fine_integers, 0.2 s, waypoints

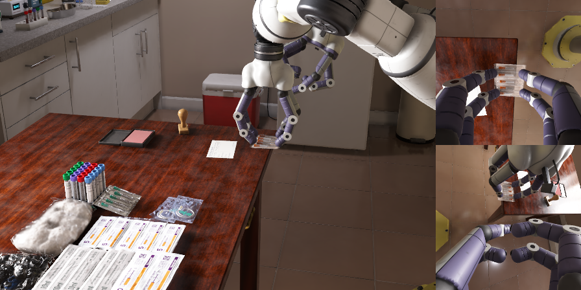R 630 138 119, 24 57 -79, 89 19 41, 0, tips 0 0 234, 29 18 173, -29 18 173, -29 -18 173. L 632 330 25, 0 1 -100, -95 -31 0, 53, tips 29 38 232, 29 -41 234, -29 -35 232, -29 44 235. Camera -49 1769 660, 47 -79 -39, -86 -51 0
62970,13806,11856,-16504,-23098,-9518,0,-34,12,23438,2948,1783,17328,-2948,1802,17346,-2948,-1797,17338,63211,32970,2477,-25318,18473,172,5286,2946,3765,23243,2948,-4081,23410,-2948,-3533,23227,-2948,4383,23453

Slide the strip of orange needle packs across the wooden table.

62971,13750,11885,-16491,-23077,-9557,0,-27,30,23435,2948,1767,17309,-2948,1777,17355,-2948,-1774,17350,63525,32436,2433,-25343,18518,34,3822,2948,3793,23338,2948,-3382,23245,-2948,-3389,23255,-2948,3400,23240
